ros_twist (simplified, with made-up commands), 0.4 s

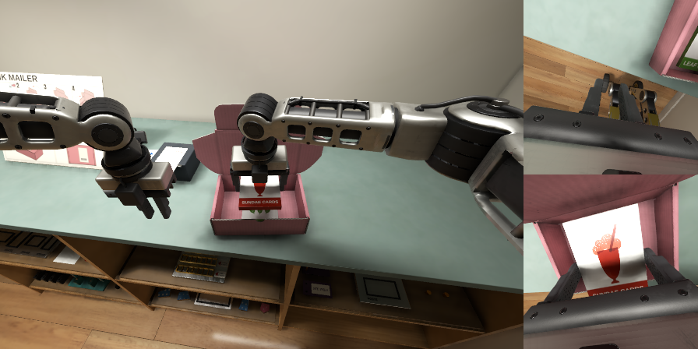R 480 9 918, 18 0 -98, 3 -100 0, 97. L 388 223 933, 0 0 -100, 1 -100 0, 26. Base. Head 0 44. Camera 123 1 1297, 72 1 -69, 1 -100 0

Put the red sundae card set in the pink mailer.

right_twist: {linear: {x: 0.012, y: 0.001, z: -0.022}, angular: {x: 0.00, y: 0.01, z: 0.00}}
right_gripper: {position: 0.086}
left_twist: {linear: {x: 0.000, y: 0.000, z: 0.000}, angular: {x: 0.00, y: 0.00, z: 0.00}}
left_gripper: {position: 0.026}
cmd_vel: {linear: {x: 0.000, y: 0.000}, angular: {z: 0.000}}
head: {pan: 0.00, tilt: 0.00}
